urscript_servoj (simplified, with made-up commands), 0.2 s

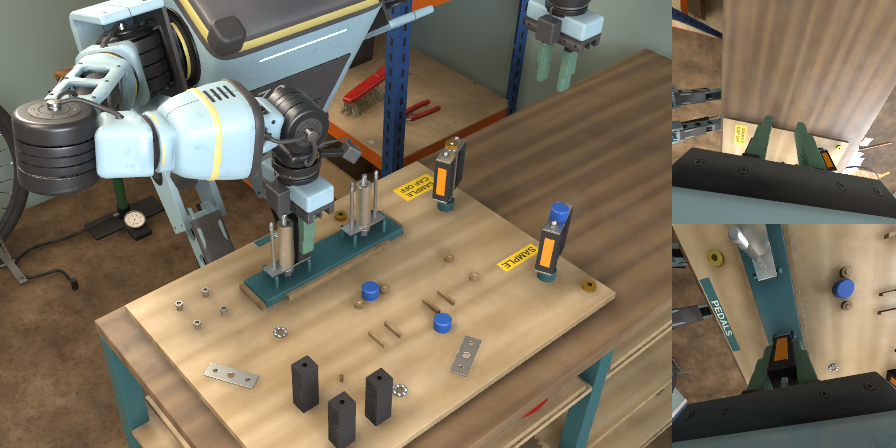R joints 136 45 -105 131 98 -80 -7, 379 -169 926, 0 -1 -100, 100 1 0, 25. L joints 154 60 -106 114 112 -97 -36, 436 299 1058, 0 0 -100, 100 1 0, 32. Torso joints 381. Base. Camera 1187 -723 1762, -61 47 -64, 61 79 0
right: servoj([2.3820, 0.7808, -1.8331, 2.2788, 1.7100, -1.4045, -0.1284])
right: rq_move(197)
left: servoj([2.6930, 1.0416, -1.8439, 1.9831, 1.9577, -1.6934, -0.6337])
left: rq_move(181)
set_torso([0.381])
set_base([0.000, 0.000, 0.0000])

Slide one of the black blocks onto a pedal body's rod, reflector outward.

right: servoj([2.3791, 0.7804, -1.8360, 2.2794, 1.7049, -1.4018, -0.1271])
right: rq_move(162)
left: servoj([2.6929, 1.0411, -1.8437, 1.9819, 1.9579, -1.6938, -0.6342])
